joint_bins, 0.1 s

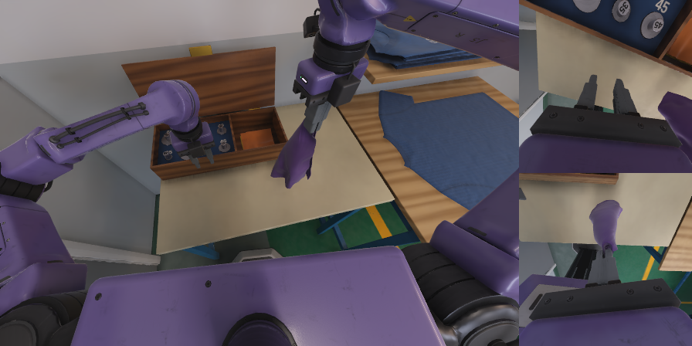R joints 140 46 77 113 -8 -122 -91, 371 -141 347, 0 -1 -100, 34 -94 1, 2. L joints 92 47 96 117 -45 -118 -52, 429 132 165, 0 0 -100, 29 -96 0, 32. Torso joints 699. Base. Head -6 60. Camera 116 -6 607, 49 -5 -87, -10 -100 0

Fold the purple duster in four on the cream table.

128 127 130 128 129 127 125 0 128 128 128 128 128 128 128 86 128 128 128 128 128 128
